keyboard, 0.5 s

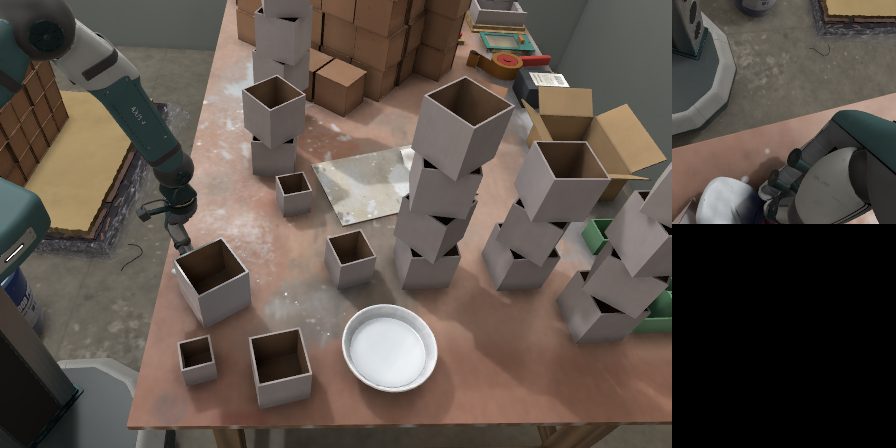R -253 899 684, 35 80 -49, -47 60 65, 0, tips 12 37 124, 23 45 124, 5 49 126. Base. Camera 1709, 6 74 67, 100 -8 0

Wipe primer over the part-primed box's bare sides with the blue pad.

> d8 f9 w9
